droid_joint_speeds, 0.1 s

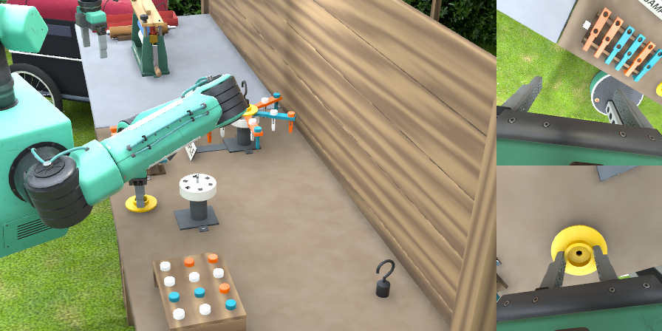R joints 103 -1 -117 107 -84 61 -46, 407 93 23, 0 -1 -100, -50 -87 1, 42. L joints -14 117 20 98 117 -90 16, 498 518 310, 0 0 -100, 0 -100 0, 110. Torso joints 592. Base. Camera -304 -1392 1038, 51 71 -49, 81 -58 1

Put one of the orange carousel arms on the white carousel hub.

[0.32, 0.33, 0.26, 0.31, 0.28, 0.22, -0.11, 0.70, 0.00, 0.00, 0.00, 0.01, 0.00, 0.00, 0.01, 0.00, 0.001, 0.000, 0.000, 0.00]
